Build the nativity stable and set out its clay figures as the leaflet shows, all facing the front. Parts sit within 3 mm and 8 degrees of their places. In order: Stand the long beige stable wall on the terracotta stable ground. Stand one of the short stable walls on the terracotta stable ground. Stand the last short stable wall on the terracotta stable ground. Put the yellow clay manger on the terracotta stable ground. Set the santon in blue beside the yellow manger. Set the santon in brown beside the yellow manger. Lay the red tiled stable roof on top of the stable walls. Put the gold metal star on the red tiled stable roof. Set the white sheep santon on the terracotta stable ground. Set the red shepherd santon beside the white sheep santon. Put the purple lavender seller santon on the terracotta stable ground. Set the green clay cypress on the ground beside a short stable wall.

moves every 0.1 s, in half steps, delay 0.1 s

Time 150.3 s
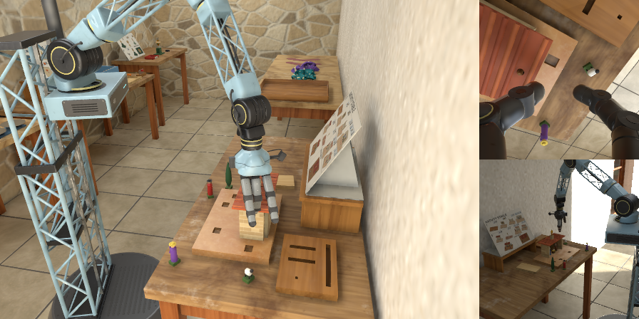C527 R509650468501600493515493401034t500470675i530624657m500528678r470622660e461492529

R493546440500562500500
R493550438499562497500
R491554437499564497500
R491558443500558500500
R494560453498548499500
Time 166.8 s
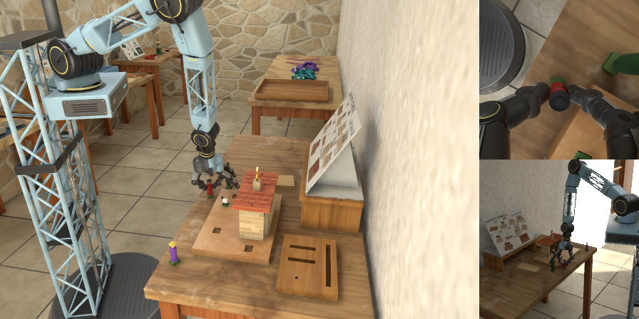C527 R468686558498595531597494525016t500478675i530607670m500518678r470607670e461510504

R503456497498506499500i500492505r500492505
R512436496494518498500
R523422496492530499500
R531412497489538500500
R536406496487542500500
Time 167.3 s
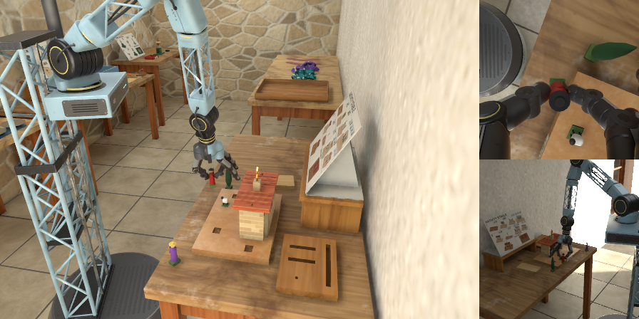C527 R473668556504597525600494505016t500478675i530599675m500518678r470598675e453490513

R537404497487542500500
R537408497487542501500
R536414496488542504500
R534420500488540504500e456428612
R532424501488538504500e455440603
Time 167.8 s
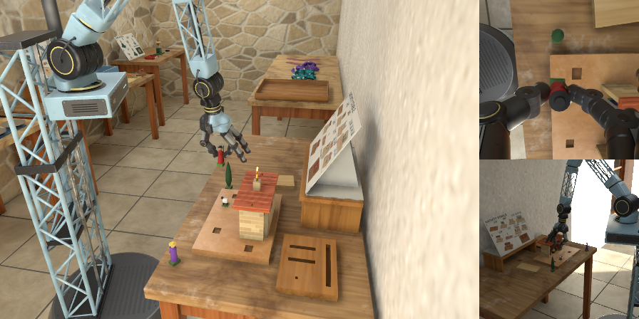C527 R482644555510599512594494467016t500478675i530598675m500518678r470598675e441466540

R526428499490538505500
R519434501492536504500
R517438500492534504500e460466575
R504442501492536505500e456468571
R480448501492540505500
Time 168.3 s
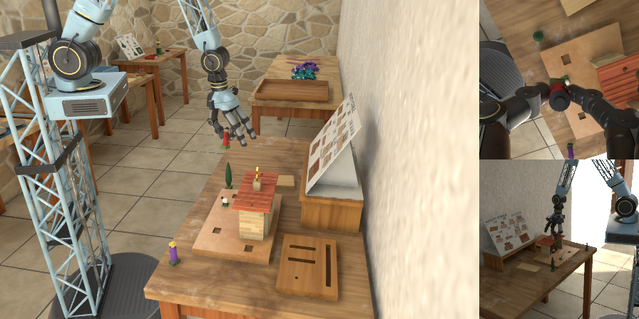C527 R487628555510599502579494439016t500478675i530598675m500518678r470598675e431456557

R463454503491542507500
R447464504493546508500
R428482503495554509500
R412494501495560507500
R401500502495564507500
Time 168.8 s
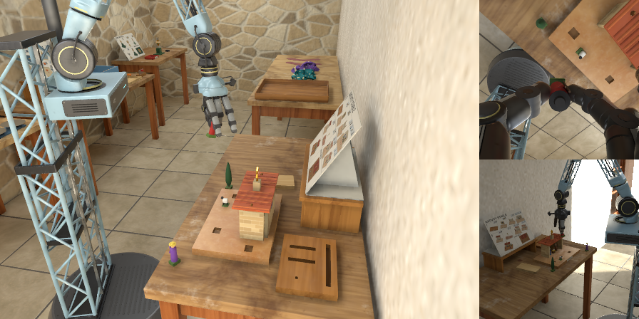C527 R473618556503600495544494411016t500478675i530598675m500518678r470598675e418449573

R430500498498564506500
R490502488499564504500
R547504481499564502500
R585504485498566499500
R599500488497566497500
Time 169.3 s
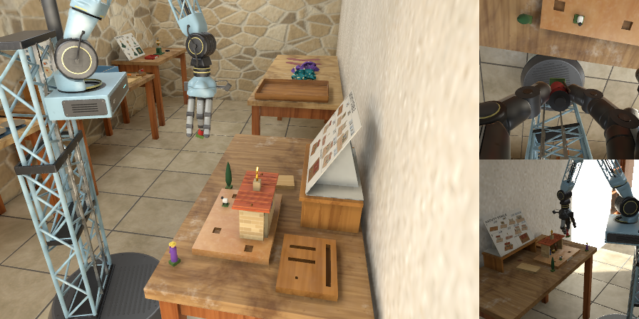C527 R471619553497600494478494403016t500478675i530598675m500518678r470598675e419451583

R598500489496564494500
R593504490495562492500
R589512490493562491500
R577530492491564490500
R562560495489564490500
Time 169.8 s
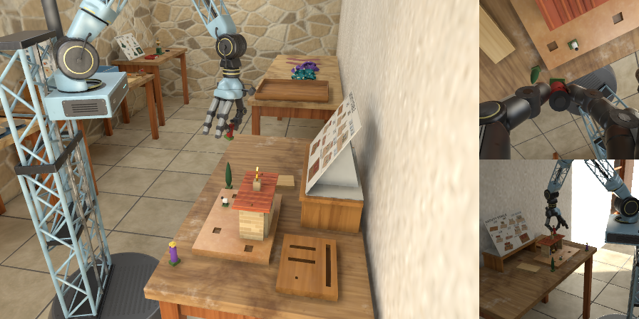C527 R496622551498600490426492434016t500478675i530598675m500518678r470598675e434465597

R534586494487560489500
R507600494486558491500
R489604496486554493500
R482606497485552494500
R480604497485548494500
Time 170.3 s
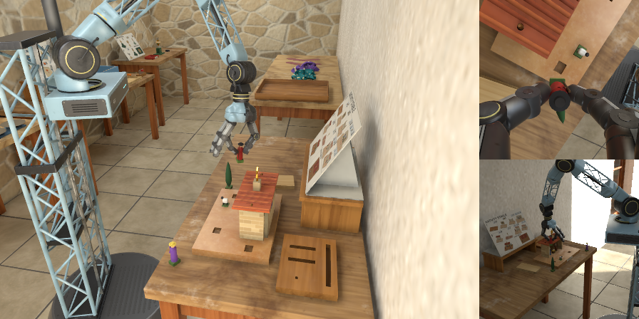C527 R499645550496598481403492478016t500478675i530598675m500518678r470598675e447485611

R481600495486544497500
R482594496487542500500
R486586497489536500500
R490574498492526499500
R495556496
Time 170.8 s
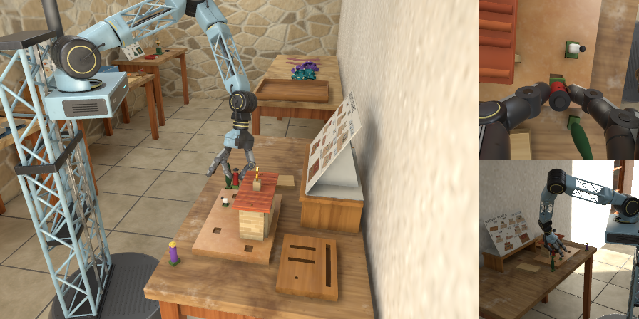C527 R494672548487595472402493520016t500478675i530598675m500518678r470598675e457519628

R499538497498502499500
R501518498
hold
Rm500487496
hold
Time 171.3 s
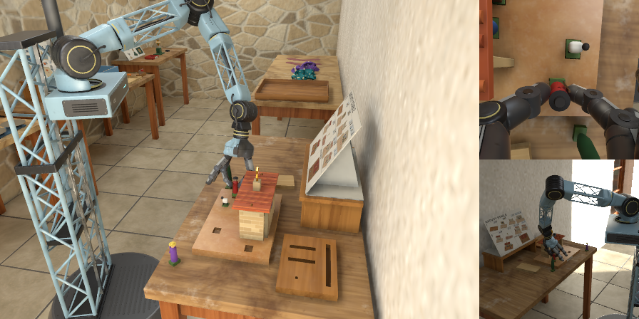C527 R494677548487595471403493521016t500478675i530598675m500518678r470598675e459524628

hold
R501502503
R500504504503502499500
R499506502
R500508500
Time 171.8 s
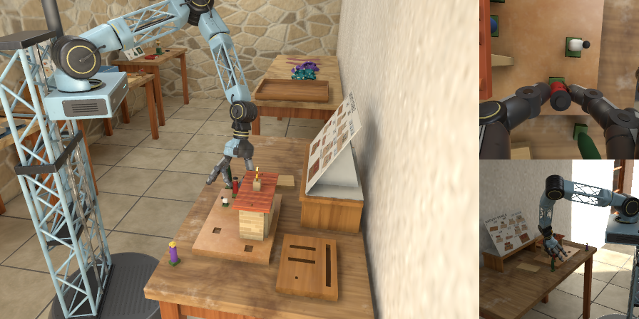C527 R495678549488595472403494522016t500478675i530598675m500518678r470598675e459523627

R500510500
R500510500
R500510500
R500508500
R500508500
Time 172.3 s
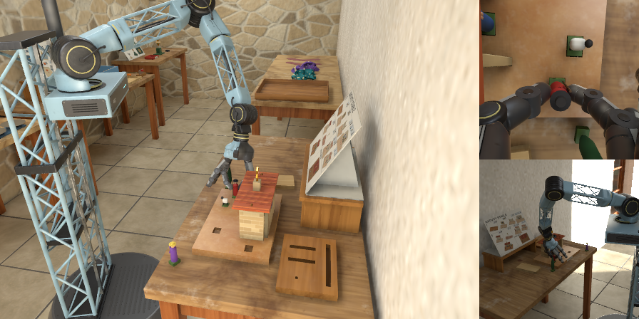C527 R495681549487595472403494522016t500478675i530598675m500518678r470598675e460525626

R500510500
R498510499
R498508499
R500508500
R500500500
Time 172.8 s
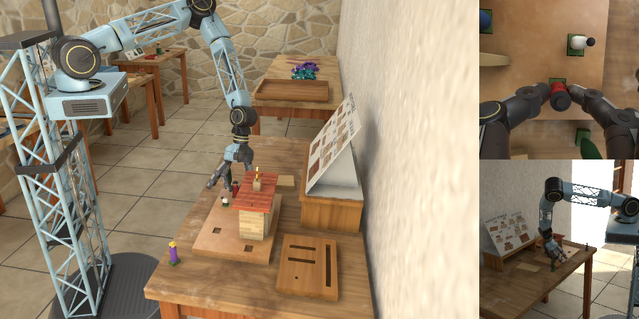C527 R495683549488595472403494522016t500479675i530598675m500518678r470598675e461527626

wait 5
Rm500487495
Rt500504499m500494498
R501500498t500499500m500500501
Rm500501500
Rt500499500
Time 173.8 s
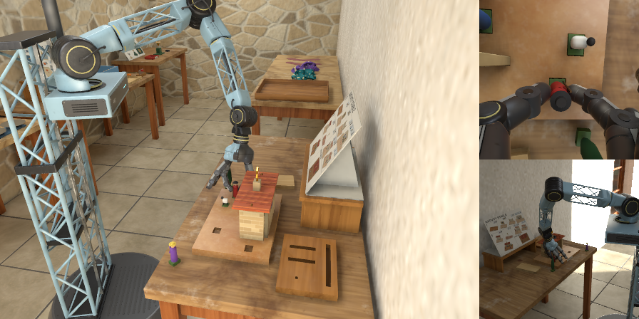C527 R495683549488595472403494522018t500478676i530598675m500519679r470598675e461527626

Rt500499500m500501499
Rt500498500
Rt500494500i500503498m500506500r500503498
Rt500494500i500514491m500507500r500514491
Ri500520487m500505500r500520487
Rt500499500i500519487r500519487
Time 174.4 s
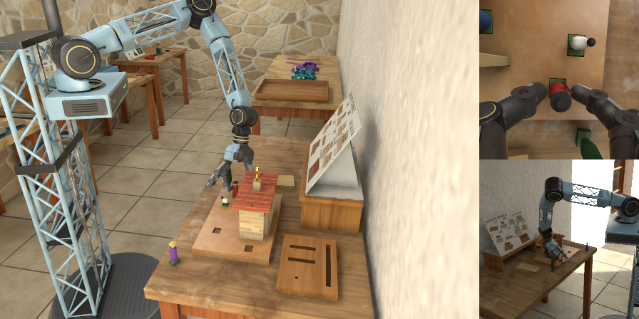C527 R495683549488595472403494522030t500472676i530605671m500525678r470605671e461527626

Ri500514490r500514490
Ri500508493r500508493
Rr500505496
hold
R500494500i500502499r500502498
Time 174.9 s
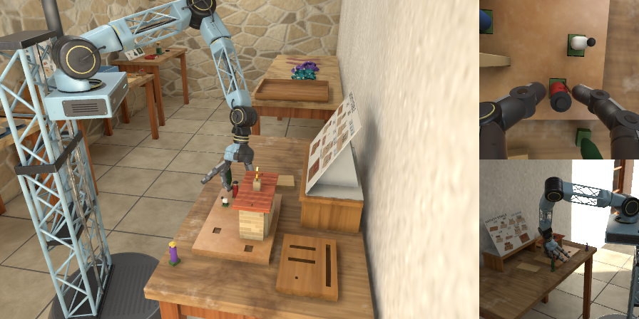C527 R495683549488595472403494522031t500472676i530623658m500526678r470624657e461527626

R500484500
R500468500
R498452499r500504497
R500432500500496500500r500503497
R500414500499492502500r500504496
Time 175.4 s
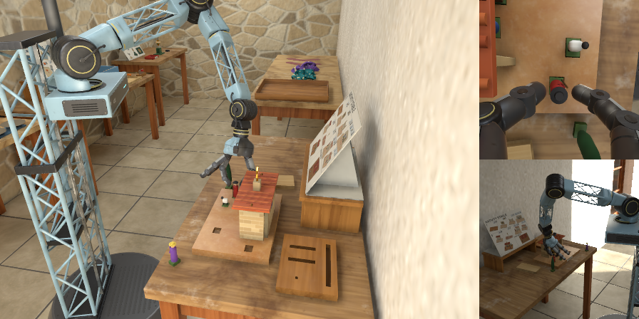C527 R495674549488595472403494521031t500472676i530625657m500526678r470623659e459521627

R482418485499486502500t500497500m500504500r500501499
R452438463500480500500
R432462443500476500500t500497500m500503500
R422482435499476502500
R429494439499478502500
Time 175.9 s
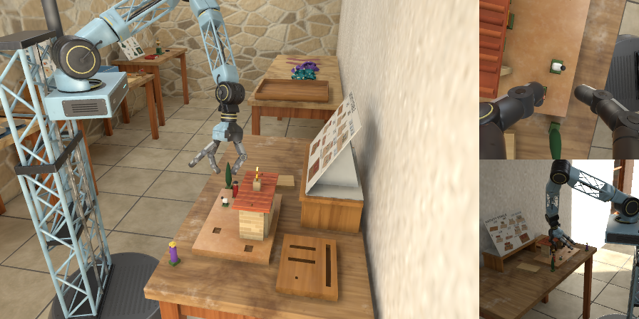C527 R482658538493595470400494502037t500469676i530625657m500529678r470625657e453497616

R444500449500482500500e515454414
R455500455500486500500e514462416
R458500459499488502500e512462404
R462500458500486500500e512464393
R470500455500486500500
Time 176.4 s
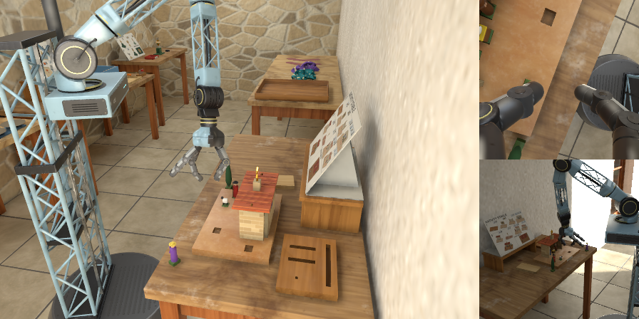C527 R470658527498595469401494488037t500469676i530625657m500529678r470625657e456487595

R471500451500486500500e506470381
R474500450500486500500e501478387
R476498444501484498500e496480383
R480500433501482498500e494484383
R482500427500482500500e494492395
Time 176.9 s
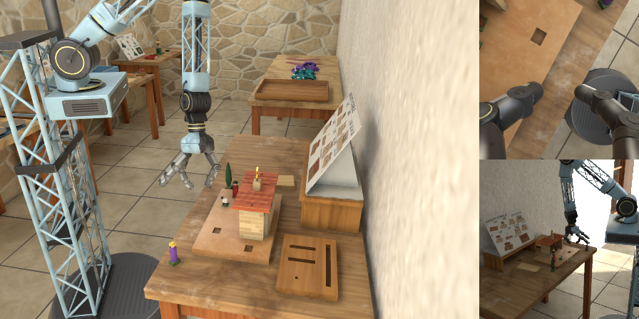C527 R463658513502595469403494475037t500469676i530625657m500529678r470625657e458481566

R486500418500478500500e491496398
R485500407502476501500e488500395
R481504397503476499500e484504394
R476506393501474498500e481508395
R466510396501474498500e482514399
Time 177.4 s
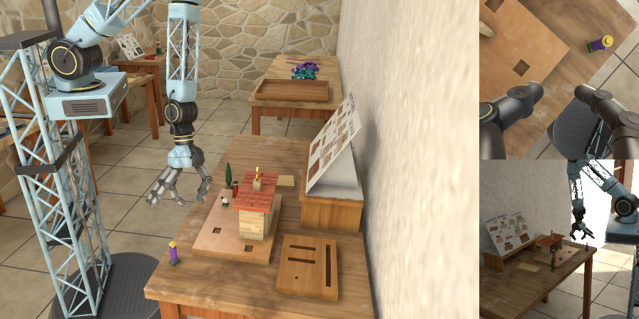C527 R458659485510595470413494452037t500469676i530625657m500529678r470625657e454481533

R459514404500476500500e481518401
R457522414500480500500e480524403
R463530427499484497500
R470534448499488497500
R481536472
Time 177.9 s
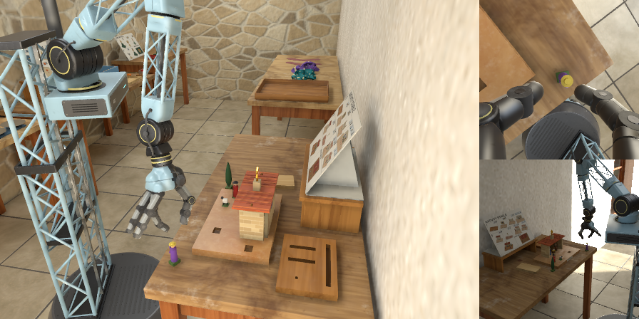C527 R449664465515595472422494438037t500469676i530625657m500529678r470625657e450486512

R492528486
hold
R500502500
hold
hold
